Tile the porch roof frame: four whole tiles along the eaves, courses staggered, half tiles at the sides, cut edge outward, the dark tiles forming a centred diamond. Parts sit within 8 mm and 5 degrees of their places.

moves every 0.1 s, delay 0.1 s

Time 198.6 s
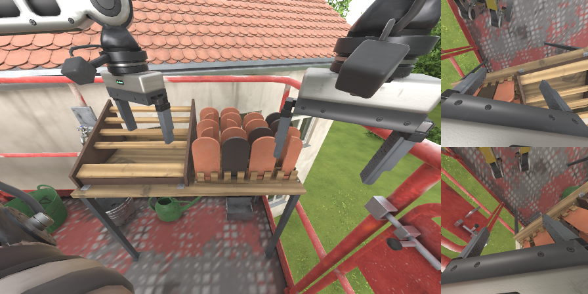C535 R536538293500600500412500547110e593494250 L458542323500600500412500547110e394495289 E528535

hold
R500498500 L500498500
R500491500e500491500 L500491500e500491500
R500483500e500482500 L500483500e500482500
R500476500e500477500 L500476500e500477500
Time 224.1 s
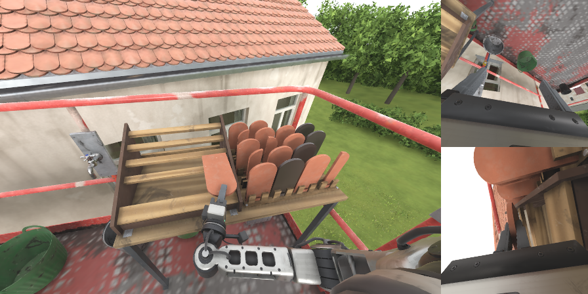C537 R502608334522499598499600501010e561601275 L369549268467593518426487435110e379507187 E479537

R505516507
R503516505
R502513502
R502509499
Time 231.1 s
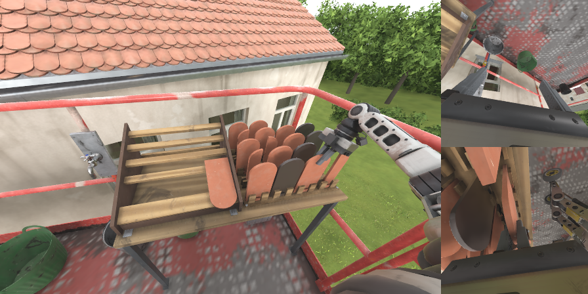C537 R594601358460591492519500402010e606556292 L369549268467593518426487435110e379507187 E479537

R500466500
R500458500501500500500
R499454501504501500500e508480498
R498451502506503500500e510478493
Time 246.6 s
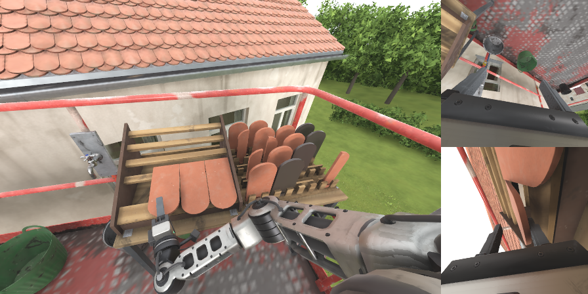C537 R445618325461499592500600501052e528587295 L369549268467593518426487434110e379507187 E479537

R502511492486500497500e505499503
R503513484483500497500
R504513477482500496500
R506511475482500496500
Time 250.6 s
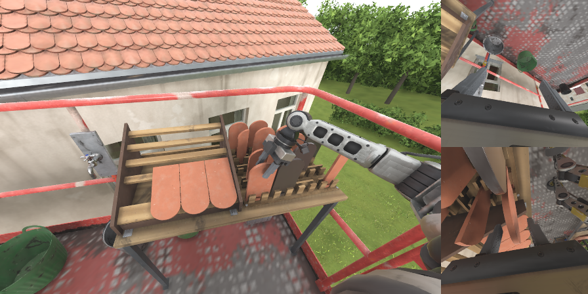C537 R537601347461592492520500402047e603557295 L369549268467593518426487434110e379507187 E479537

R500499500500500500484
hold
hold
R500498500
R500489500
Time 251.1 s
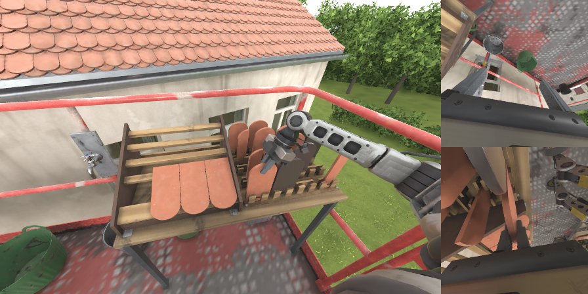C537 R536601347461592492519500402010e603557295 L369549268467593518426487434110e379507187 E479537

R500477500
R500466500
R499460499501500501500
R492457496505500502500
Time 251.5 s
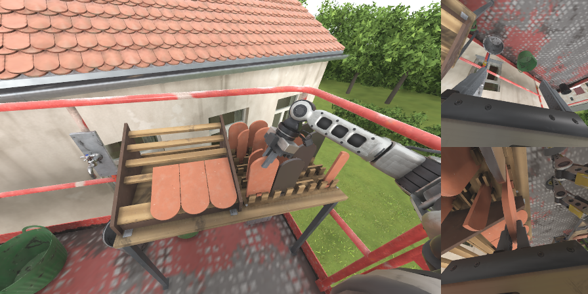C537 R536591347461592492520500402010e603555296 L369549268467593518426487434110e379507187 E479537

R483457493510499502500
R470463489513499502500
R460469487515499503500
R452478487517499504500
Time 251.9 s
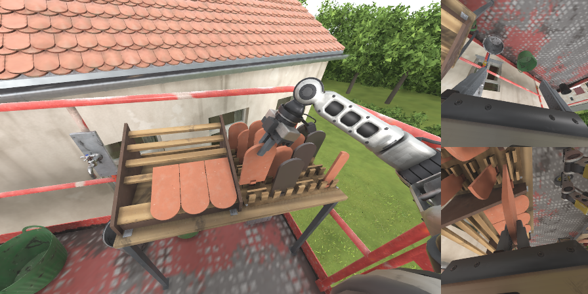C537 R527574343459591506520516403010e602552298 L369549268467593518426486434110e379507187 E479537

R449485488518500504500
R447493490518500504500
R446498491518500505500
R447502491518500505500
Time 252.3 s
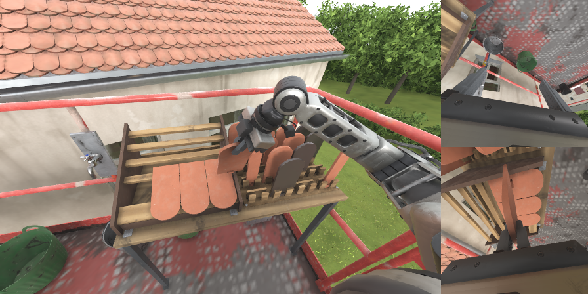C537 R505570339454584530519542411010e594556305 L369549268467593518426486434110e379507187 E479537

R448505491518500504500
R448508492518500504500
R448510492518501504500
R449513492519501504500
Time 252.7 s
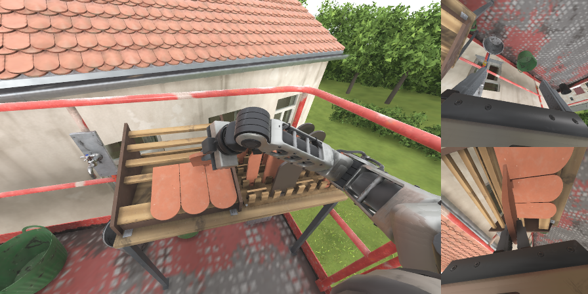C537 R483573335450570551515565425010e577565311 L369549268467593518426486434110e379507187 E479537

R450515491519500504500
R451518491518500504500
R452519491518500503500
R453521490519500503500
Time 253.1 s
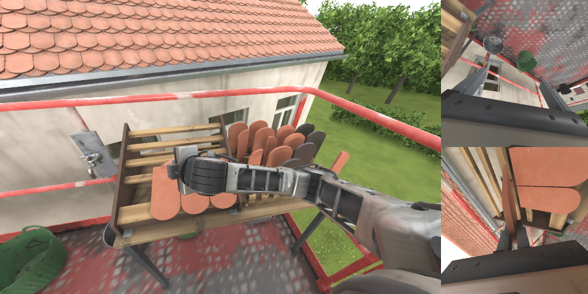C537 R461579332447551568509583445010e558575310 L369549268467593518426486434110e379507187 E479537

R454523489519500503500
R455525489518500503500e464515484
R456526488518500503500e463512483
R458528487518500502500e463511480
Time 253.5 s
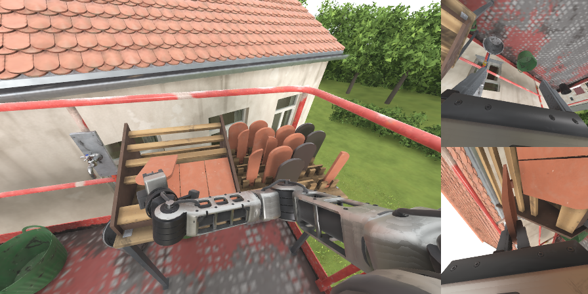C537 R441589327445528579504595469010e542583304 L369549268467593518426486434110e379507187 E479537

R460529485518499502500e463510477
R464528485517499502500e465508477
R470528485515499502500e468506476
R478525488511499501500e475504479
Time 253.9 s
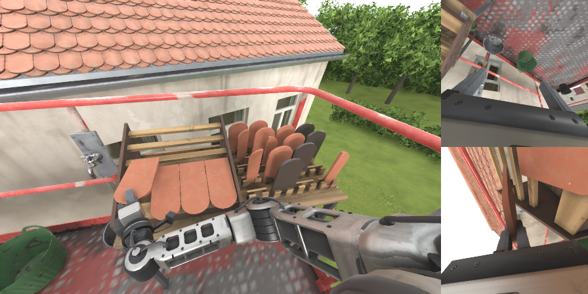C537 R424600321443506582500600493010e526586295 L369549268467593518426487434110e379506187 E479537

R487521491508499500500e482503483
R495513495e491502491
hold
hold
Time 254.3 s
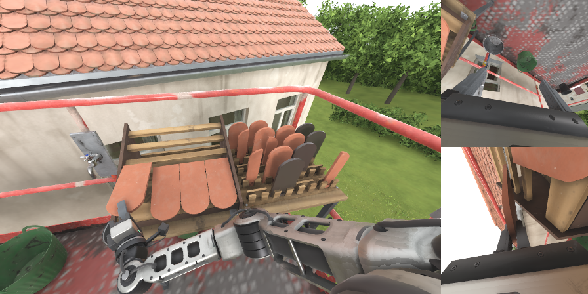C537 R419607317442499582500600501010e518588288 L369549268467593518426487435110e379507187 E479537

hold
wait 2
R496507504503500501500
R493515506
R494517505
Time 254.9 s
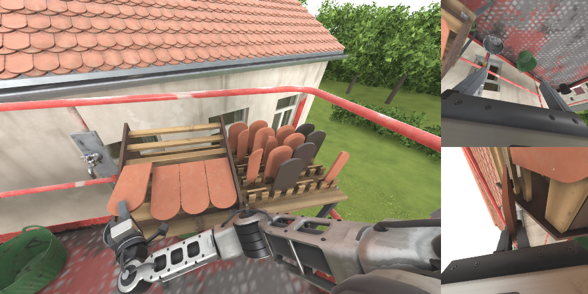C537 R418609318442498582499600502010e517588288 L369548268467593518426487434110e379507187 E479537

R498514502502500500500
R500510500
R501508498502500500540
R500504498502500500540
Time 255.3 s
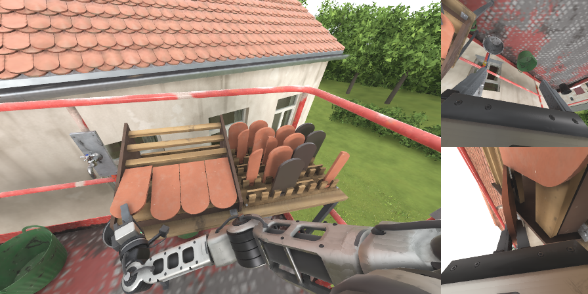C537 R417616320442497582499600503010e514588284 L369548268467593518426487434110e379507187 E479537

R501502499501500500528
hold
hold
hold
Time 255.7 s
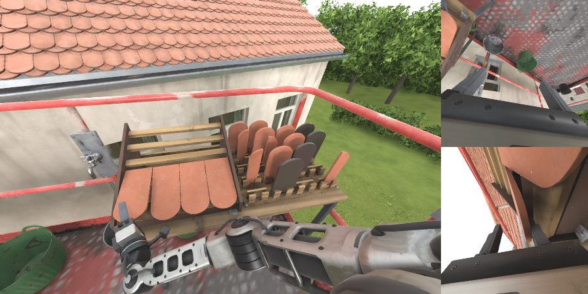C537 R417617319442496581499600504053e513588283 L369548268467593518426487434110e379507187 E479537

hold
hold
R500503500496500500500
R499507501491500499500
R499509501490500498500
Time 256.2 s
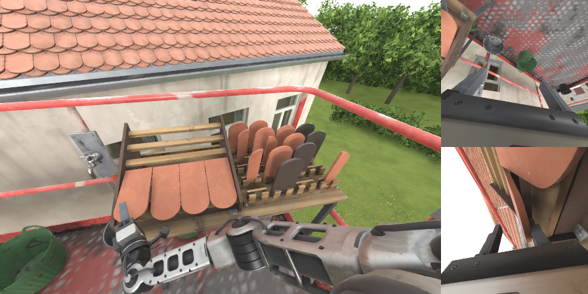C537 R417618319442500582500600500053e514588283 L369548268467593518426487434110e379507187 E479537

R500509499489500498500
R501511491486501497500
R503513483483500496500
R505514477482500496500
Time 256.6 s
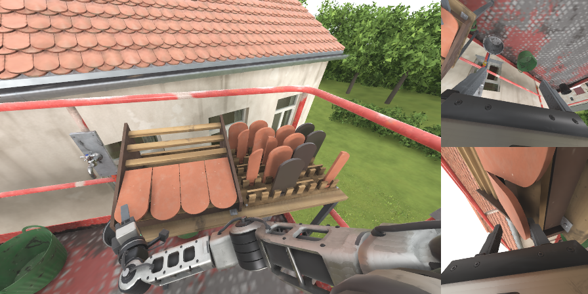C537 R417622318443514581503599485053e515589283 L369548268467593518426487435110e379507187 E479537

R507511477482500497500e509505499
R512498487485499497500
R519486501488498497500
R529478512490498497500
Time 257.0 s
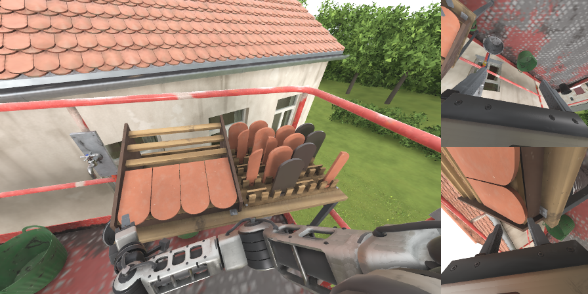C537 R421624310443539573508591459052e521592284 L369549268467593518426487434110e379507187 E479537

R536474518490498497500
R539473521490497498500
R540474523490497498500e541486529
R541476524490498497500e540482527
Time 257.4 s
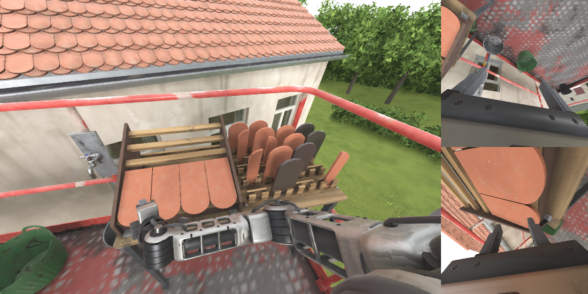C537 R436613317442551564514583446052e536590295 L369549268467593518426487435110e379507187 E479537

R542478524490499496500e539480524
R542480524489499496500
R543482525489500495500
R544483525489500495500
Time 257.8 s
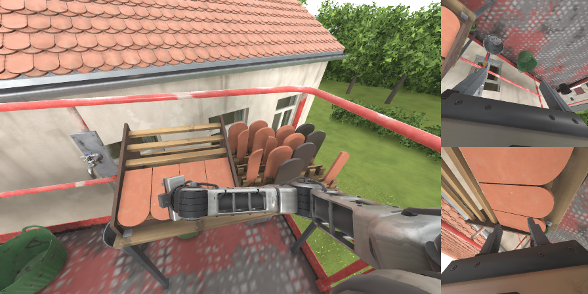C537 R454604327444563553519572434052e554582305 L369549268467593518426487435110e379507187 E479537

R544484525488501495500
R545486525487501494500
R545487525487501493500
R546489525487502493500
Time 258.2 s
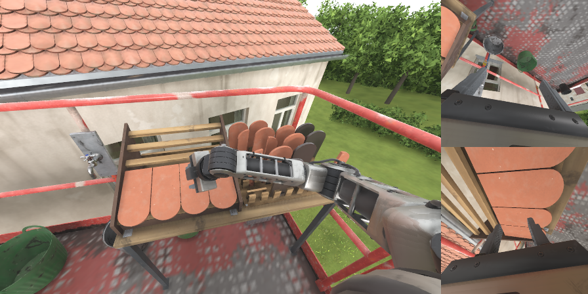C537 R474597338450576541524558422052e570571310 L369549268467593518426487434110e379507187 E479537

R546490524487503493500
R547490524487503493500
R547491524487503493500
R548492524487503493500
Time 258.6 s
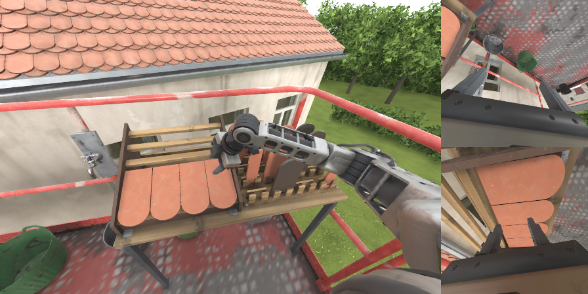C537 R494592349460587528525540412052e581561311 L369549268467593518426487435110e379507187 E479537

R548493523487504492500
R549493523487504492500
R548494522487504493500
R546494521488504494500
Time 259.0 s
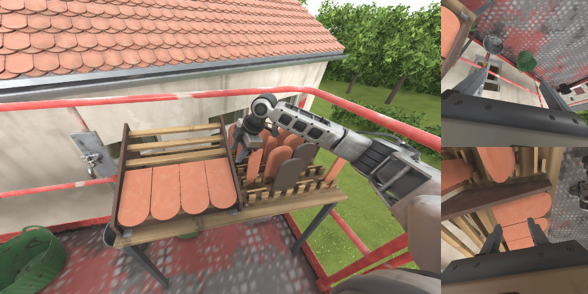C537 R515589359471595512524519405052e587554310 L369549268467593518426487434110e379507187 E479537

R542496519489504494500
R535497515491503494500
R526499511493502496500
R514500506496501497500
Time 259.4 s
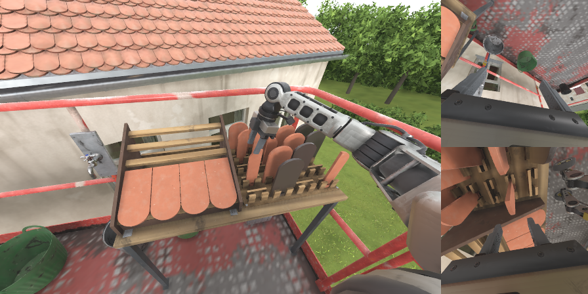C537 R531587366478598498520502402052e587550312 L369549268467593518426487434110e379507187 E479537

R505501502
hold
hold
R500518500
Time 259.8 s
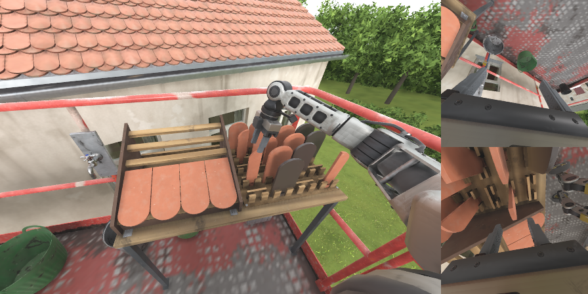C537 R534587367480598496519500402052e586549312 L369549268467593518426487434110e379507187 E479537

R500535500
R500537500500500501500
R499527500e502506497
R499514500
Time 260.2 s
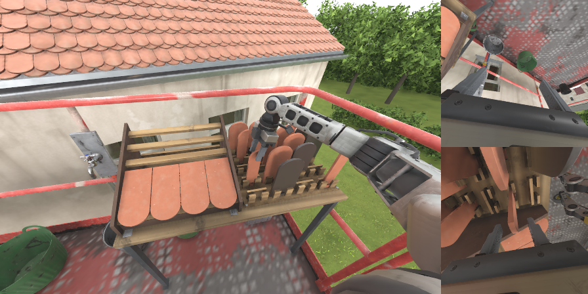C537 R534600367479598496519500402052e587553311 L369549268467593518426487435110e379507187 E479537

R500504500
hold
R501500500500500500460
R500500500500500500460
R500500500500500500460
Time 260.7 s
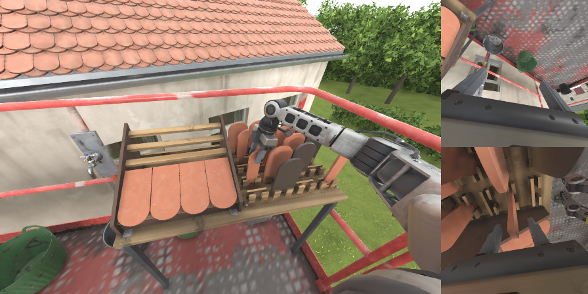C537 R534602367479598496519500402048e587553311 L369548268467593518426487434110e379507187 E479537

R500500500500500500483
hold
hold
R500498500
R500489500
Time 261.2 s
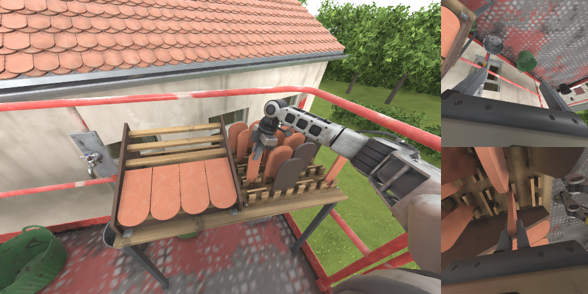C537 R534602367479598496519500402010e587553311 L369548268467593518426487434110e379507187 E479537

R500478500
R500467500
R500461500501500500500
R498461499507500501500
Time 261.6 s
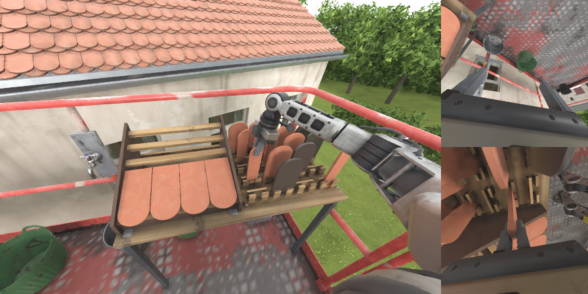C537 R534594367479598496519500402010e587551311 L369548268467593518426487434110e379507187 E479537

R496465496513501503500
R494468494516502504500
R491471493517502503500
R488476493517501503500
